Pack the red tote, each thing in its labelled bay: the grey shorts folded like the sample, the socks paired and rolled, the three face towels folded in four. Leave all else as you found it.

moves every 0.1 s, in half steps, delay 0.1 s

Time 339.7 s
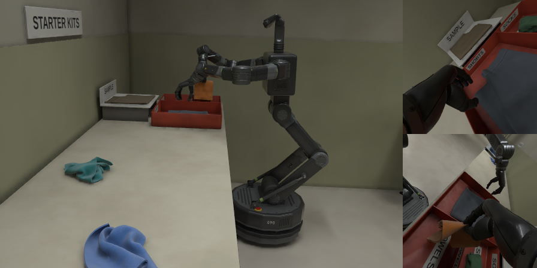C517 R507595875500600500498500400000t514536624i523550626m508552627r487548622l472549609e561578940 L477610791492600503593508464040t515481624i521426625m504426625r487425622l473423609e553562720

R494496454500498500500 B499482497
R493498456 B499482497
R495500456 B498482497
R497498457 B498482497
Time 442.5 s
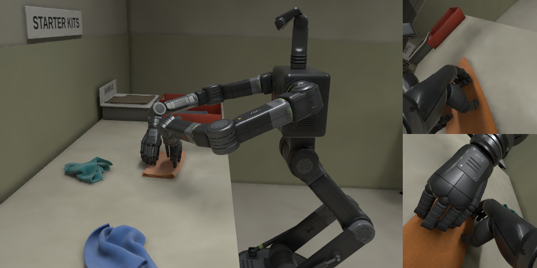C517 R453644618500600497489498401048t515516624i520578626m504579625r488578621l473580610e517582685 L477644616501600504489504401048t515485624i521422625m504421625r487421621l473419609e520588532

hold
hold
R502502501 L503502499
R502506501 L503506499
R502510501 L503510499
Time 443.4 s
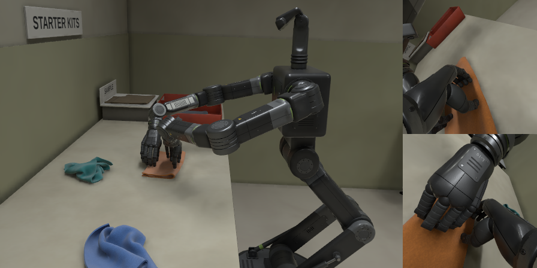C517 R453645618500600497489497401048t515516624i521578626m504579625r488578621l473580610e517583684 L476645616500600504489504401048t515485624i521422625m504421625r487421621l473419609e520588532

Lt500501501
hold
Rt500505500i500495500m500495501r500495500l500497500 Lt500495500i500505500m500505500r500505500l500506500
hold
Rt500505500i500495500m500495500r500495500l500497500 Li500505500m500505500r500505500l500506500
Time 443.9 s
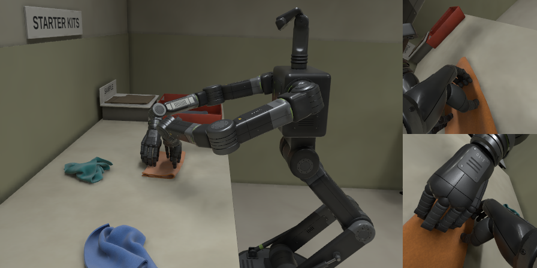C517 R453645618500600497489497401045t515516625i521576626m504576626r488576621l473579610e517583684 L476645616500600504489504401045t515484624i521424625m504424625r487424621l473423609e520588532

Rt500506500i500494500m500494500r500495500l500497500 Lt500496500i500505500m500505500r500505500l500506500
Ri500494500m500494500l500497500 Lt500496500r500505500l500505500
Rt499506500i500494500m500495500r500496500l500496500 Lt500496500i500505500m500505500r500505500l500505500
Rt499506500i500494500m500494500r500496500l500496500 Lt500495500i500505500m500504500r500505500l500505500
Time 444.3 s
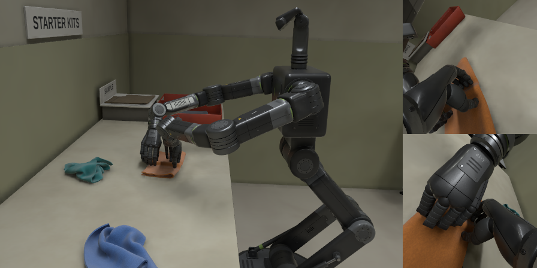C517 R453645618500600497489497401034t516521625i521569626m504569626r488570621l473575610e517583684 L476645616500600504489504401036t515481624i521430625m504429625r487430621l473430609e520588532

Rt500506500i500494500m500495500r500496500l500496500 Li500505500m500505500r500505500l500505500
Rt500507500i500493500m500495500r500496500l500496500 Lt500495500i500505500m500504500r500505500l500505500
Rt500507500i500493500m500495500r500496500l500495500 Lt500495500i500505500m500504500r500505500l500504500
Rt500507499i500493499m500495500r500496500l500495500 Lt500495500i500505500m500504500r500505500l500504500
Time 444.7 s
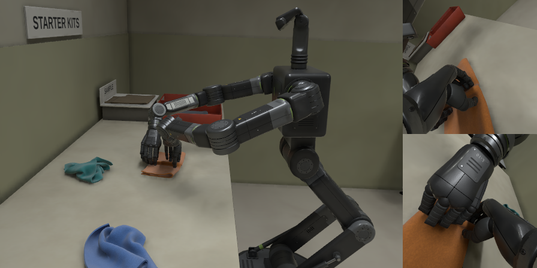C517 R453645618500600497489497401022t515526625i521562626m504563625r488565621l472570610e517583684 L476645616500600504489504401027t515477624i521436625m504435625r487436621l473436609e520588532

Rt500508499i500492499m500495500r500496500l500494500 Lt500494500i500505500m500504500r500505500l500504500
Rt500508499i500493499m500494499r500496500l500494500 Lt500494500i500506500m500504500r500505500l500504500
Rt500502500i500494500m500494500r500496500l500494500 Lt500494500i500506500m500504500r500505500l500504500
Rt500502499i500494499r500496500l500494500 Lt501493500i500506500m500504501r500505500l500504500
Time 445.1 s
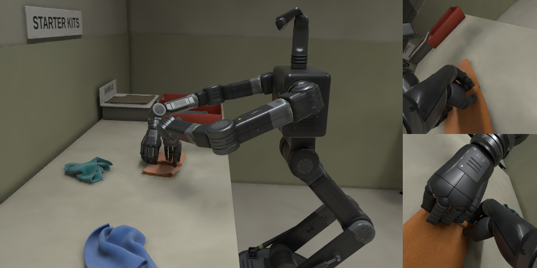C517 R453645618500600497489497401012t515530625i521556626m504558626r488560621l472562610e517583684 L476645616500600504489504401018t514473625i521441626m504439625r487442622l473441609e520588532

Ri500493499m500494500r500496500l500494500 Lt501493499i500507499m500505500r500505500l500505500
Ri500493498m500493499r500496500l500494500 Lt501497499i500508499m500506500r500506500l500505500
Ri500493498m500495499r500496500l500494500 Li500508498m500507499r500506500l500505500
Rt500513497i499494498m500497498r500491500l500493500 Li500508498m500506500r500506499l500505500
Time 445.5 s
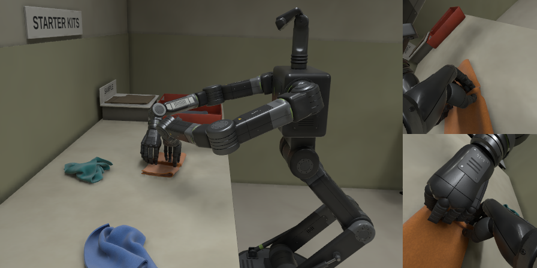C517 R453645618500600497489497401011t516527625i522552626m504554627r488555621l472555610e517583684 L476645616500600504489504401012t514471625i521446627m504444626r487448622l473447609e520588532

Rt501521494i498491496m500495497 Li500504499m500507499
Rt502527491i498487494m500493496 Li500502499m500507499
Lt501492499i500504499m500503499
Lt502483496i499509497m501504497
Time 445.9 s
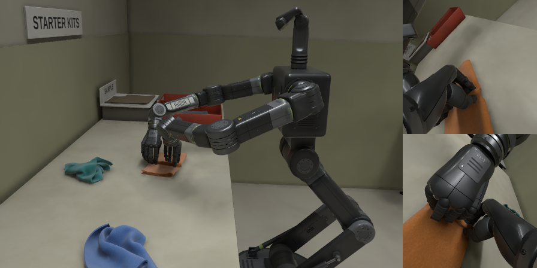C517 R453645618500600497489497401008t515530625i521552626m504554626r488547622l472549610e517583684 L476645616500600504489504401009t514473625i521450626m504449626r487451622l473451609e520588533

Lt503475493i499512495m501506496
Lt503473491i498514494m501507496
Rt502525492
hold
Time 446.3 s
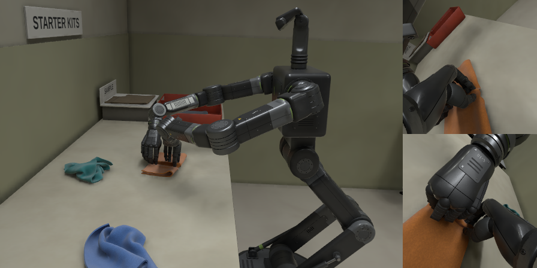C517 R453645618500600497489497401007t515531624i521552626m504554625r488547621l472549610e517583684 L476645616500600504489504401004t513468624i519450625m504449625r487451622l473451609e520588533

Lt505477492m500507497
Ri499485494m501492497
hold
hold
Rt501525491 Lm501507497
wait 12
R502500501 L505500497
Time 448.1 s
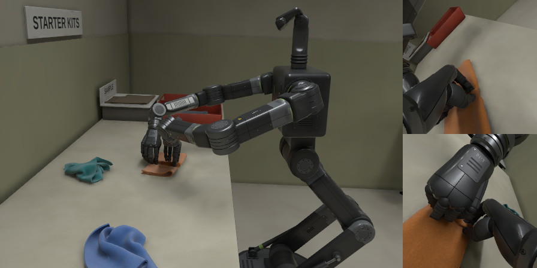C517 R453645618500600497489497401007t517531625i524552626m505554626r488547621l472549610e517583684 L476645616500600504489504401004t512468624i517450625m505449626r487451622l473451609e520588532

R502494501 L505492497
R502482501 L503482499
R503472503 L503472499
R503458503 L504460499
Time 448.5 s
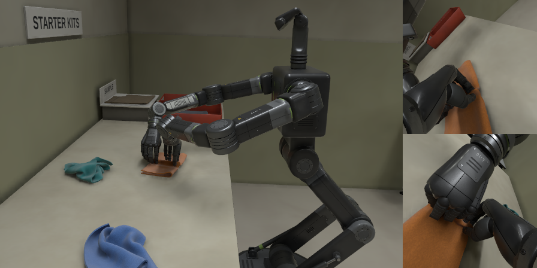C517 R453644618500600497489498401005t517532625i524552626m505553626r488547621l472549610e517582685 L476644616500600504489504401004t512468624i517450625m505449626r487451622l473451609e520588532

R504450501 L504450499e492470493
R502442501502500501500 L502442501
R502440501 L502440501
R502438501 L504438501498498499500
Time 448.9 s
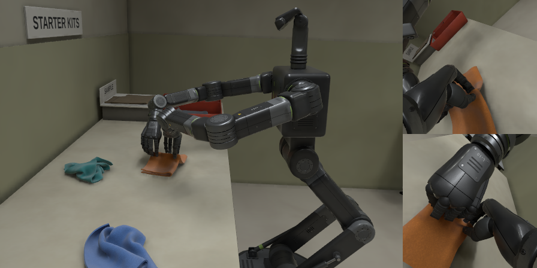C517 R453634619500600498489498401005t517532625i524552626m505553626r488547621l472549610e516578687 L476634616500600504489504401004t512468624i517450625m505449626r487451622l473451609e519583530

R502438501500498500500e494464504 L504438501
R504436501500496500500 L506436502497498501500
R504436501 L506438502
R506436502 L505436504498496499500
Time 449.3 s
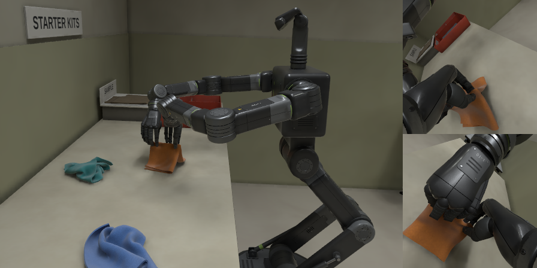C517 R453623618500600498490498401005t517532625i524552626m505553626r488547621l472549610e515571689 L477623616500600503490503401004t512468624i517450625m505449626r487451622l473451609e518577529

R506436502501498498500 L507438504
R506436502 L507436504e494462500
R508438501502496501500 L510436503499498502500
R509436499502496501500 L510436501497496501500
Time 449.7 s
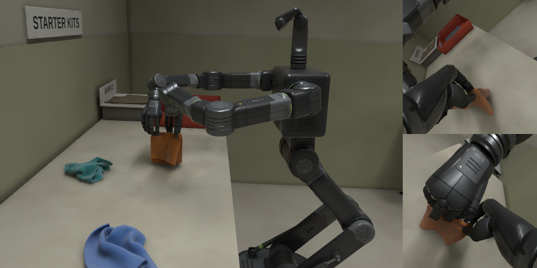C517 R454611619500600499491499400005t517532625i524552626m505553626r488547621l472549610e515566690 L477611617501600502492502400004t512468624i517450625m505449626r487451622l473451609e517572529

R511436499502494501500e497464495 L510438501
R511438499e497464495 L510438501498496499500m500508496
R511440499500496500500e501466498 L512438502500496500500
R511444497500496500500 L514442502500494500500
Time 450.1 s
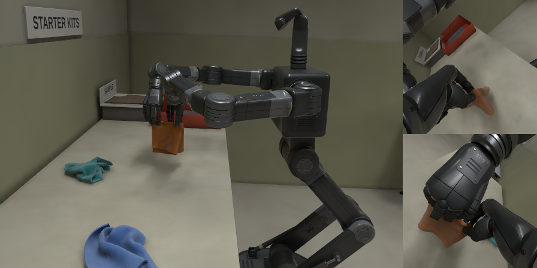C517 R456600619500600500494500400005t517532625i524552626m505553626r488547621l472549610e515559690 L479600617500600501494501400004t512468624i517450625m504449626r487451622l473451609e516565529

R511448497500496500500 L512448502i502515494
R511454497500496500500 L513456500498496499500
R509462497500496500500 L510462501t504476492
R509470499 L510470501498498499500i495511495
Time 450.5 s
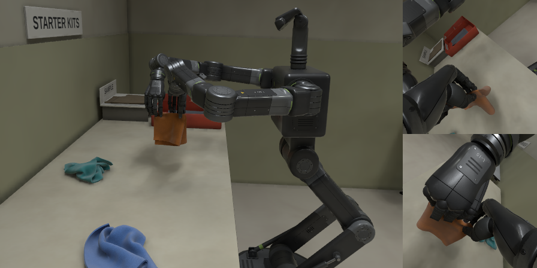C517 R458591618500600499496499400005t517532625i524552626m505553626r488547621l472549610e515555690 L481591617500600500497500400002t514469624i525454624m504449626r487451622l473451609e516560529

R506478500 L508478501
R504488501 Lm501509496
R502494501
L502498501t504475491
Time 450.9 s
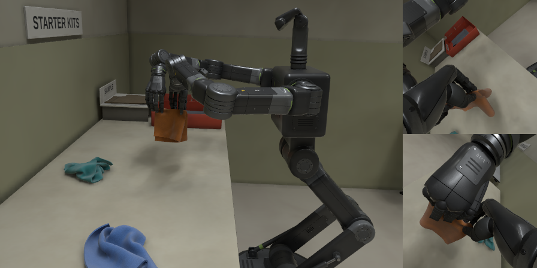C517 R458587618500600499497499400005t517532625i524553626m505553626r488547621l472549610e515553690 L482587617500600500497500400002t513469625i524454624m504449626r487452622l473451609e516557529

hold
hold
hold
hold
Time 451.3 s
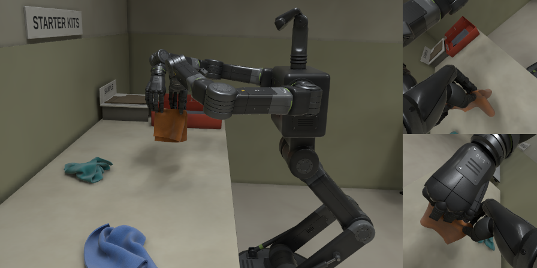C517 R458587618500600499497499400005t517532625i524552626m505553626r488547621l472549610e515553690 L482587617500600500497500400002t513469625i524454624m505449626r487452622l473451609e516557529

hold
hold
hold
hold
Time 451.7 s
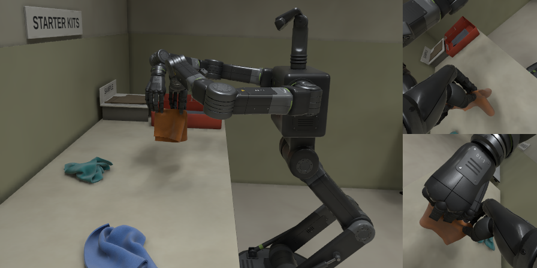C517 R458587618500600499497499400005t517532625i524552626m505553626r488547621l472549610e515553690 L482587617500600500497500400002t513469625i524454624m505449626r487452622l473451609e516557529

hold
hold
hold
hold
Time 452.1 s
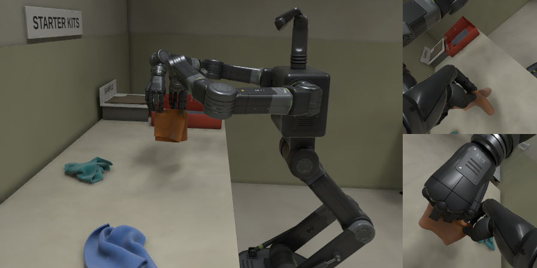C517 R458587618500600499497499400005t517532625i524552626m505553626r488547621l472549610e515553690 L482587617500600500497500400002t513469625i524454624m505449626r487452622l473451609e516557529

hold
hold
hold
hold
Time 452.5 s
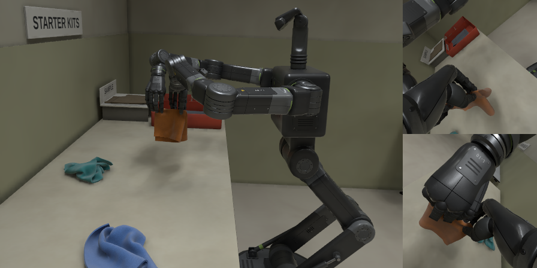C517 R458587618500600499497499400005t517532625i524552626m505553626r488547621l472549610e515553690 L482587617500600500497500400002t513469625i524454624m505449626r487452622l473451609e516557529

hold
hold
hold
hold
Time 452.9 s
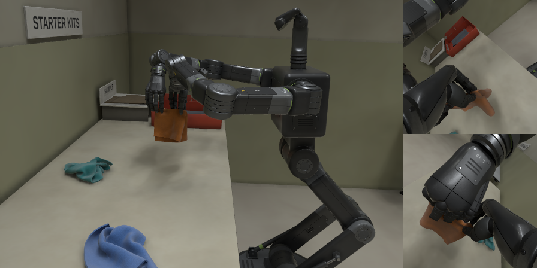C517 R458587618500600499497499400005t517532625i524552626m505553626r488547621l472549610e515553690 L482587617500600500497500400002t513469625i524454624m505449626r487452622l473451609e516557529

B500498500
B500494500
B499489499
B498483499
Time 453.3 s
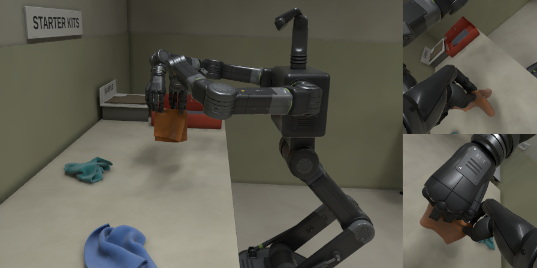C517 R458587619500600500497500400005t517532625i524552626m505553626r488547621l472549610e515553691 L482587618500600500497500400002t513469625i524454624m505449626r487452622l473451609e516557530

B498478499
B498473499
B498469499
B497464498
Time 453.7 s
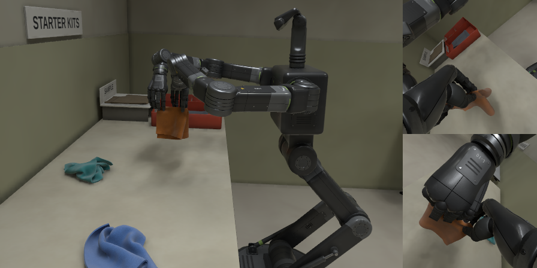C517 R459587627500600500497500400005t517532625i524552626m505553626r488547621l472549610e516553700 L483587627500600500497500400002t513469625i524454624m505449626r487452622l473451609e516557539

B497460498
B497456498
B496452498
B496447498
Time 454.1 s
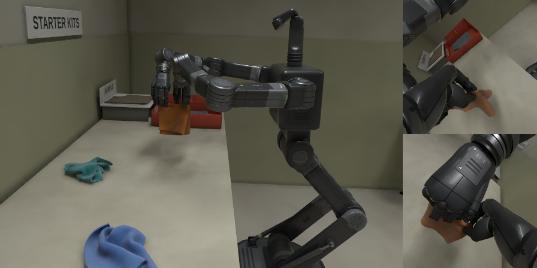C517 R461587644500600500496500400005t517532625i524552626m505553626r488547621l472549610e518553716 L484587643500600500496500400002t513469625i524454624m505449626r487452622l473451609e518557555

B496443498
B496441497
B495438497
B494434497
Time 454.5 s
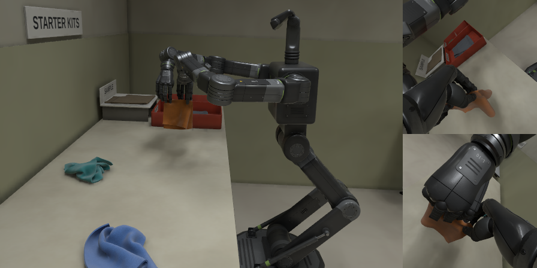C517 R463587671500600500495500400005t517532625i524553626m505553626r488547621l472549610e521553739 L487587670500600500496500400002t513469625i524454624m505449626r487452622l473451609e519557578

B494432497
B494431497
B495428497
B495426497
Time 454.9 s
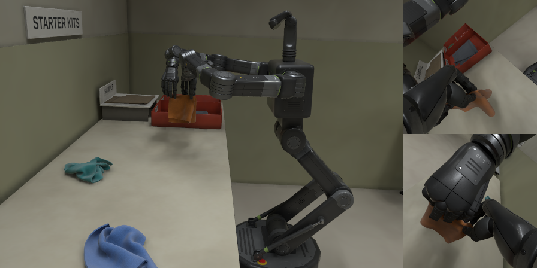C517 R467587696500600500495500400005t517532625i524552626m505553626r488547621l472549610e525553767 L490587695500600500495500400002t513469625i524454624m505449626r487452622l473451609e522557606

B494426496
B494425496
B494424497
B494423497
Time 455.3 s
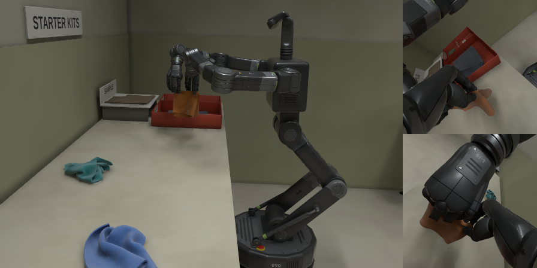C517 R471587732500600500494500400005t517532625i525553626m505553626r488547621l472549610e529553798 L494587731500600500494500400002t513469625i524454624m505449626r487452622l473451609e525557637

B494425497
B494426496
L503498497 B494426497
B494427497
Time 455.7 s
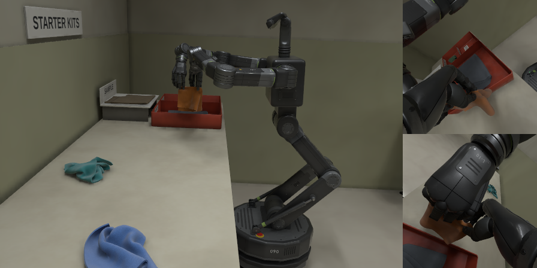C517 R475587764500600499493499400005t517532625i525553626m505553626r488547621l472549610e534553830 L498587763500600500493500400002t513469625i524454624m505449626r487452622l473451609e528557669

B495429497
B495431497
B495433497
B495436497
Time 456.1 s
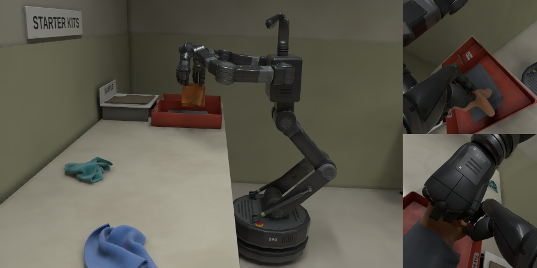C517 R479587791500600499492499400005t517533625i525553626m505553626r488547621l472549610e539553860 L502587789500600500492500400002t513469625i524454624m505449626r487452622l473451609e531557699

B495439497
B495442497
B495445498
B496449498
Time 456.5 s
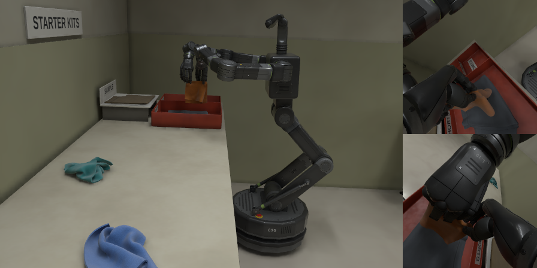C517 R483587820500600499491499400005t517533625i525553626m505553626r488547621l472549610e543553885 L506587818500600500491500400002t513469625i524454624m505449626r487452622l473451609e535557724

B497454498
B497457498
B497461498
B497466498
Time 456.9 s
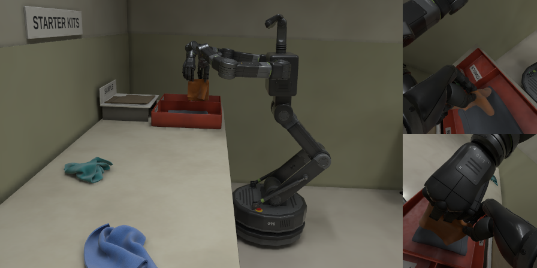C517 R486587839500600499490499400005t517533625i525553626m505553626r488547621l472549610e547553905 L509587837500600500491500400002t514469625i524454624m505449626r487452622l473451609e537557744

B498471499
B498476499
B498480499
B499486499
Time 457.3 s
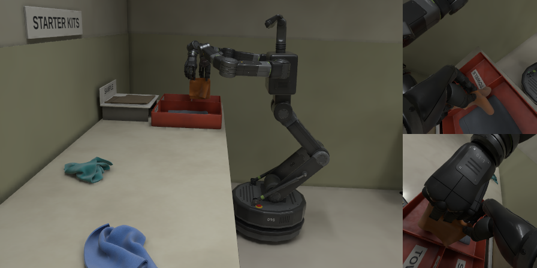C517 R488587851500600499490499400005t517533625i525553626m505553626r488547621l472549610e549553918 L511587849500600500490500400002t514469625i524454624m505449626r487452622l473451609e539557757

B499491500
hold
hold
hold
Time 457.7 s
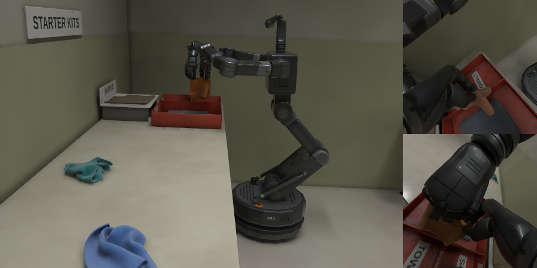C517 R489587855500600499490499401005t517533625i525553626m505553626r488547621l472549610e550553922 L512587852500600500490500400002t514469625i524454624m505449626r487452622l473451609e540557761

hold
hold
hold
R504498501
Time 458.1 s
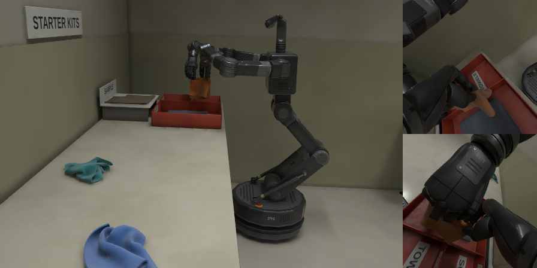C517 R488587854500600499490499400005t517533625i525553626m505553626r488547621l472549610e550553922 L512587852500600500490500400002t514469625i524454624m505449626r487452622l473451609e540557761

hold
hold
hold
hold
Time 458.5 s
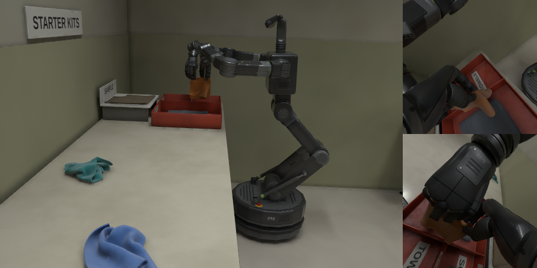C517 R489587854500600499490499400005t517533625i525553626m505553626r488547621l472549610e550553922 L512587852500600500490500400002t514469625i524454624m505449626r487452622l473451609e540557761

hold
hold
hold
hold
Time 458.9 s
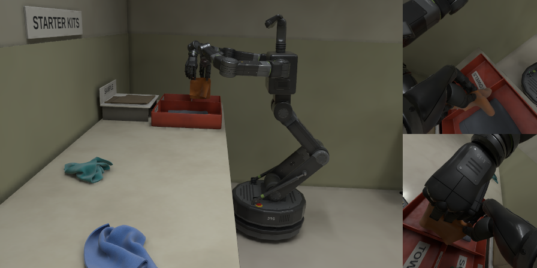C517 R489587854500600499490499401005t517533625i525553626m505553626r488547621l472549610e550553922 L512587852500600500490500400002t514469625i524454624m505449626r487452622l473451609e540557761

hold
hold
hold
R503498497 L505498497
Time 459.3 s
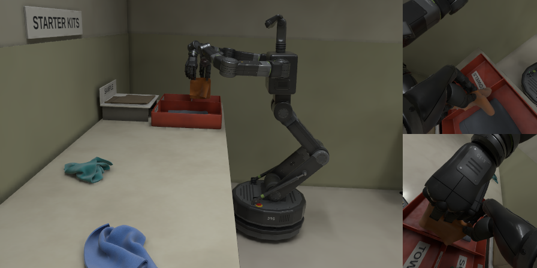C517 R489587854500600499490499400005t517533625i525553626m505553626r488547621l472549610e550553922 L512587852500600500490500400002t514469625i524454624m505449626r487452622l473451609e540557761

R506498494 L508498494
R510498489500498500500 L512500489500498500500
R514500488 L515500486
R516502484500496500500 L518502485500496500500
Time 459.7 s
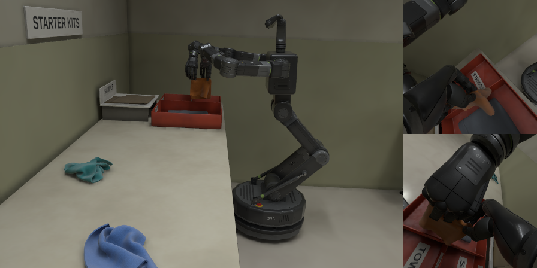C517 R490587853500600499490499400005t517533625i525553626m505553626r488547621l472549610e550553922 L513587851500600500491500400002t514469625i524454624m505449626r487452622l473451609e540557760

R518504483500496500500 L520504483
R519506479500496500500 L523508482500496500500
R524508478500496500500 L525510481500496500500
R525514481502494501500 L528514484500494500500
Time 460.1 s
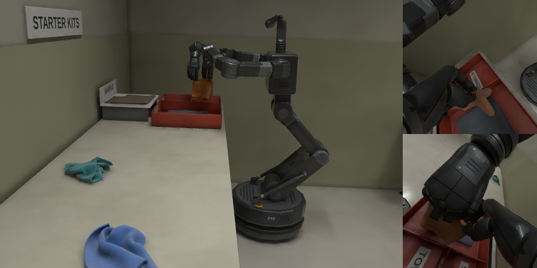C517 R493589849500600500493500400005t517533625i525553626m505553626r488547621l472549610e550553922 L516589848500600500493500400002t513469625i524454624m505449626r487452622l473451609e542558756

R530518487502494501500 L531520489500494500500
R530526491500494500500 L533528494
R531532495 L532534498500496500500
R528540499500496500500 L527540500
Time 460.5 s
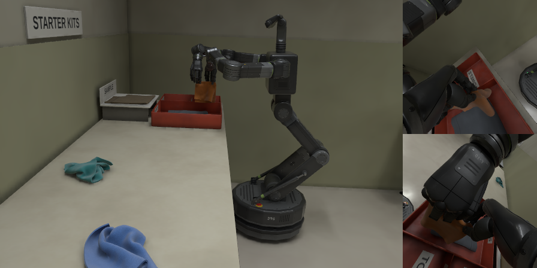C517 R498593846500600500496500400005t518533625i525553626m505552626r488547621l472549610e550555923 L522593846500600500496500400002t513469625i524454624m505449626r487452622l473451609e544560751

R522542503e508516520 L522542503
R514538515 L515538518498498499500
R509532530 L508530532e490506524
R505524544 L504522546e484502535
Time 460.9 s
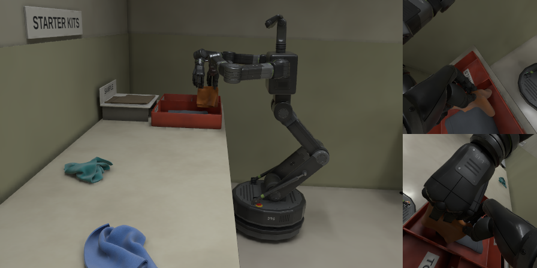C517 R502600847500600500497500400005t518533625i525553626m505552626r488547621l472549610e551559927 L525601847500600500498500400002t513469625i524454624m505449626r487452622l473451609e544564750

R503520549 L503518549
R503518547 L505518550
R503518547 L503520547
R504520546 L505522544
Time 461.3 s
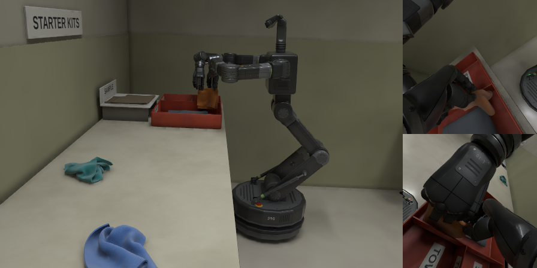C517 R502605856500600500498500400005t518533625i525553626m505552626r488547621l472549610e554562933 L525605856500600499498499400002t513469625i524454624m505449626r487452622l473451609e541565757

R504524546 L505524544
R502524545 L505524544
R503526543 L503526543
R503528541 L503528541
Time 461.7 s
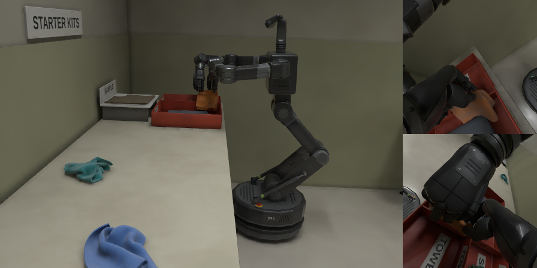C517 R502610865500600500498500400005t518533625i525553626m505552626r488547621l472549610e557565939 L525610864500600499498499400002t513469625i524454624m505449626r487452622l473451609e539567764

R502530539 L504530539
R502530539e515512520 L504530539
R502532539e515510520 L503532537e495512534
R502530539 L503532537e496512537
